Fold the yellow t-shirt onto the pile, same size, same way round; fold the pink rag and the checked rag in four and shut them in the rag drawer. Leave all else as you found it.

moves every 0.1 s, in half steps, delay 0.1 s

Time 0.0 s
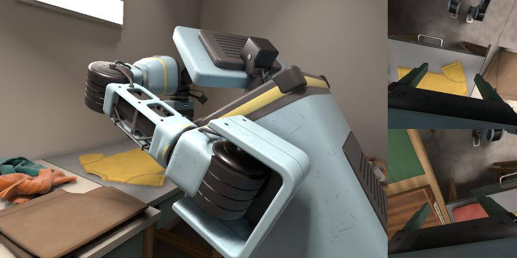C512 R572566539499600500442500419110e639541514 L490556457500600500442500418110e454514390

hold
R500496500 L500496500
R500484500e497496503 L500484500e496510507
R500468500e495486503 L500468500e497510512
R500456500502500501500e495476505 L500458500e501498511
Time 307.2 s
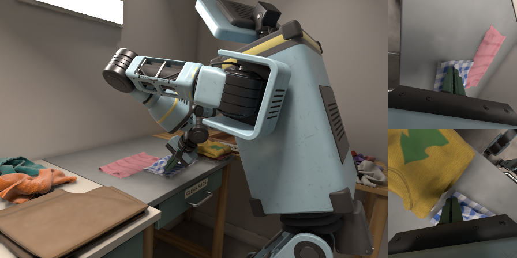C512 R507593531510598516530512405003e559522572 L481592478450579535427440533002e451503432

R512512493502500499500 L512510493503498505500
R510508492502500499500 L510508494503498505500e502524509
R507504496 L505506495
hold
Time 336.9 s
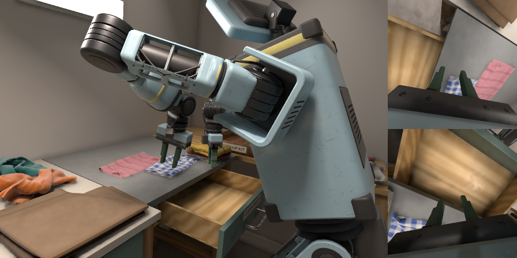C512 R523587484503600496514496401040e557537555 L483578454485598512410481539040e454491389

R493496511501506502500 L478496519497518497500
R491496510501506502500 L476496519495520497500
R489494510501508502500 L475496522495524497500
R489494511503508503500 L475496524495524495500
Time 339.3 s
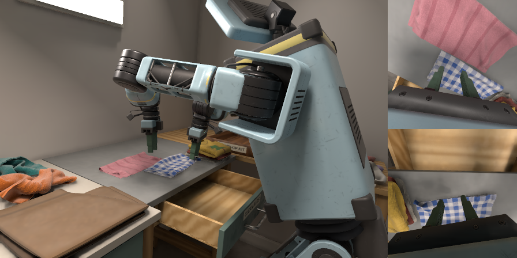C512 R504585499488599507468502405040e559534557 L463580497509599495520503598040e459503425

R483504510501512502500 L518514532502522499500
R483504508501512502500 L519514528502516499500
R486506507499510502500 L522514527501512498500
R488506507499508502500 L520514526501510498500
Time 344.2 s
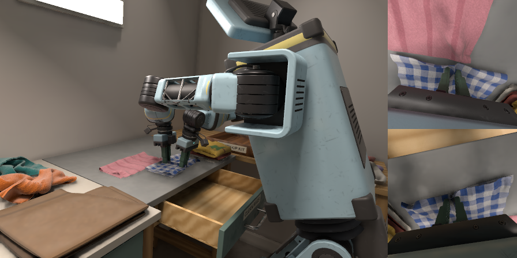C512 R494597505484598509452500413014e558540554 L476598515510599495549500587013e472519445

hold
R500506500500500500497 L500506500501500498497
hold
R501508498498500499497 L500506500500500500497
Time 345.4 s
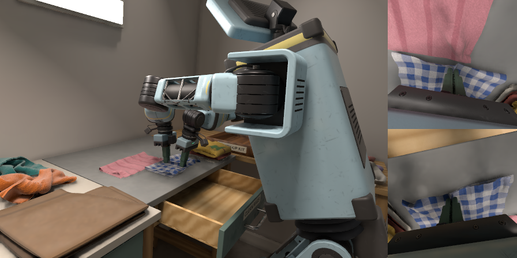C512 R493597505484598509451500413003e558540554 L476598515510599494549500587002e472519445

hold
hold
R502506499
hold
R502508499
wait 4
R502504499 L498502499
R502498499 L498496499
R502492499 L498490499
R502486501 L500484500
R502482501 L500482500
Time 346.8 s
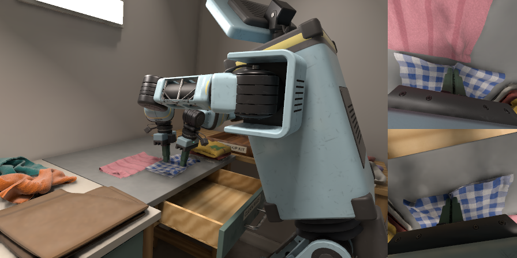C512 R494596505484598509451500413003e558540554 L476596514511599494549500587002e472518444

R500480500 L499480502
R500480500 L498480501
R501480498 L498480501
R501482498 L500482500
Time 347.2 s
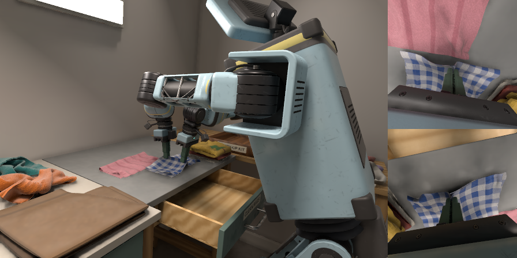C512 R494592505484598509451500413003e558538555 L476592515511599494549500587002e471516444

R501484498 L500484500
R500488500 L498486499
R500490500 L498488501
R502494501
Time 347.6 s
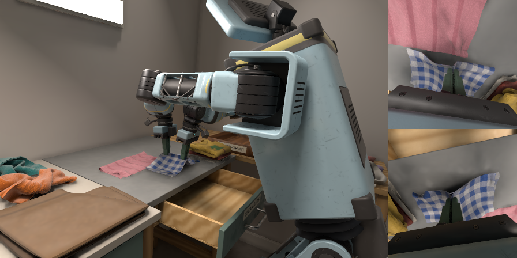C512 R494588505484598509451500413003e557537555 L476588515511599494549500587002e470514443

L500498500
hold
hold
R500500500
R500494500 L500496500
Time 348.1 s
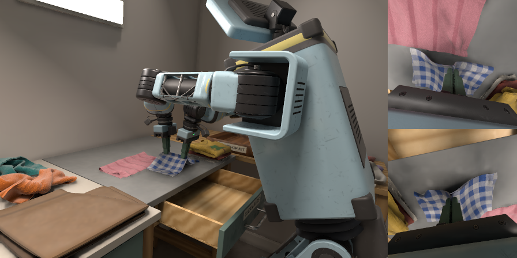C512 R494588505484598509451500413003e557536555 L476588515511599494549500587002e470514443

R501488498 L500488500
R502482499 L502480501
R502478499 L502478499
R502474499 L502476499e497480495
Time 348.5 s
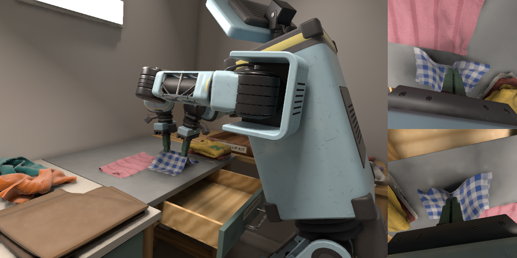C512 R494585505484598509451500413003e557535555 L476585515511599494549500587002e470513443

R502472499 L502474499e497478495
R502470499 L502470499e497480495
R502468499 L501468498e498480493
R502468499 L502466499
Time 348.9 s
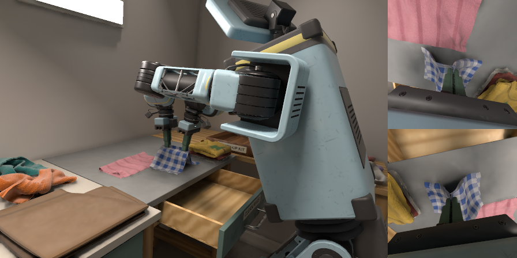C512 R495579504484598509451500413003e556533556 L477579514510599494549500587002e469508442

R502468499 L504468499
R502468499 L502468499
R502468499e498478506 L502468499
R502468499 L502470499
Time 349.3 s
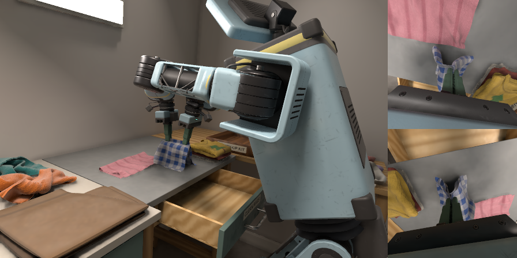C512 R495571504484598509451500413003e556529556 L477571514510599494549500587002e469504441

R502470501 L502472499502500501500
R502474501 L502474499
R502476499499500502500 L501476498
R501480498 L502480499
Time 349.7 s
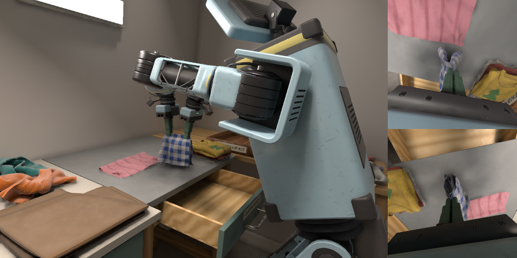C512 R496565504484598509451500413003e555525557 L478566514510599495549499587002e469501440

R500486500 L502484501
R500492500
L500498500
hold
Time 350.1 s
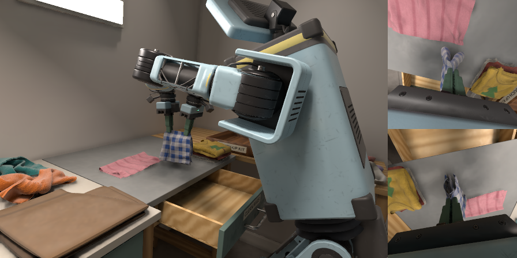C512 R496563504484598509451500413003e555524557 L478563514510599495548499587002e469500440

hold
hold
hold
hold
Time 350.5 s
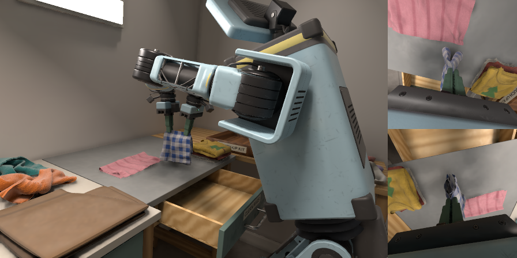C512 R496563504484598509451500413003e555524557 L478563513510599495549499587002e469500440

hold
hold
hold
hold
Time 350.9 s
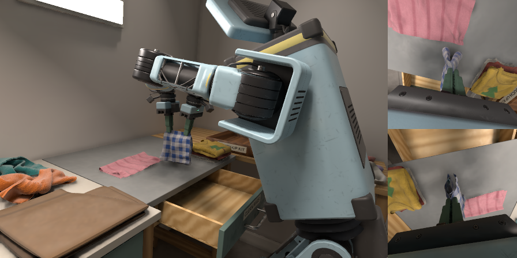C512 R496563504484598509451500413003e555524557 L478563513510599495549499587002e469500440

hold
hold
hold
hold
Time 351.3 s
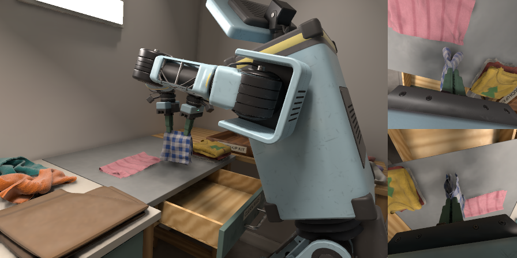C512 R496563504484598509451500413003e555524557 L478563513510599495549499587002e469500440

hold
hold
hold
hold
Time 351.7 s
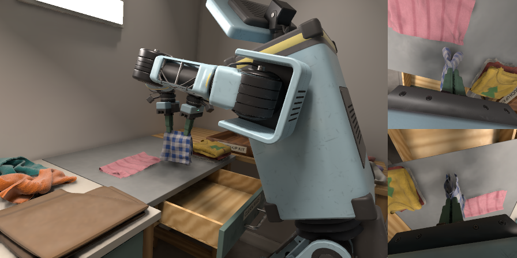C512 R496563504484598509451500413003e555524557 L478563513510599495549499587002e469500440

hold
hold
hold
hold
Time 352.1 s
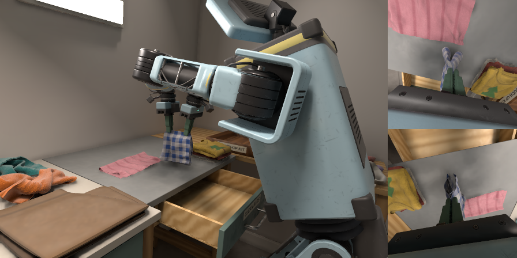C512 R496563504484598509451500413003e555524557 L478563513510599495549499587002e469500440

hold
hold
hold
hold
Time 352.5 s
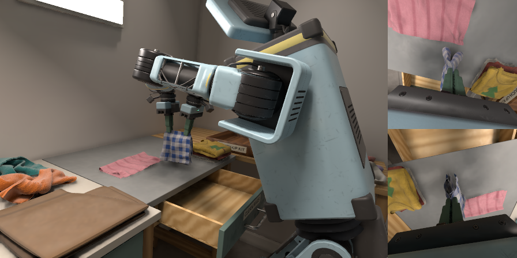C512 R496563504484598509451500413003e555524557 L478563513510599495549499587002e469500440

hold
hold
hold
hold
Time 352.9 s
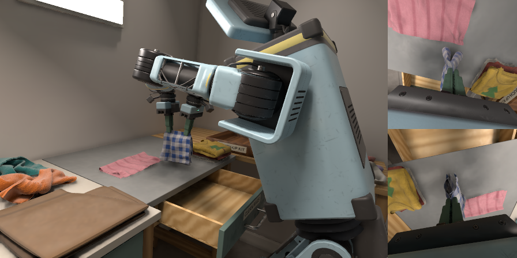C512 R496563504484598509451500413003e555524557 L478563513510599495549499587002e469500440

R503500505500494500500 L500500500500492500500
R504500509500486500500 L498500499500486500500e500492500
R505500512500482500500 L498500499500484500500
R503498511501482498500 L500500500500482500500
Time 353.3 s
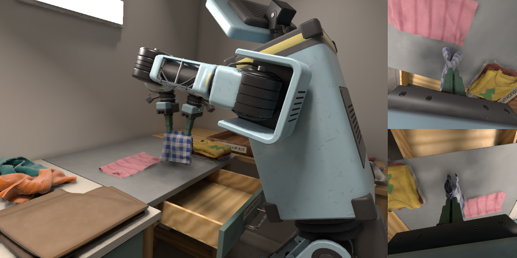C512 R497563505483598508457500410003e556524558 L478563513511599496543499590002e468499439

R503498511502482499500 L500500500500480500500
R503500513502480501500 L498498499502480501500
R505500514500480500500 L498498499502480501500
R505500514500480500500 L500498500502480499500
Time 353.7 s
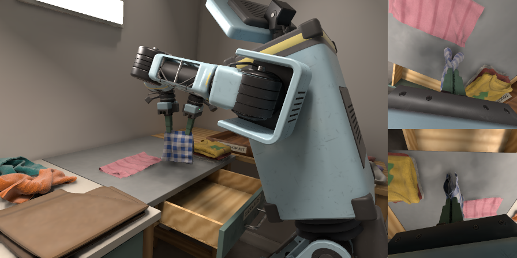C512 R497563508482598506471501404003e558523560 L478563513511599498529499596002e468499438

R505500514502480499500 L500500500502480499500
R503500513502478499500 L500500500500478500500
R503500513502478501500 L501500498500478500500e498492493
R504500516502478501500 L502500499502478501500
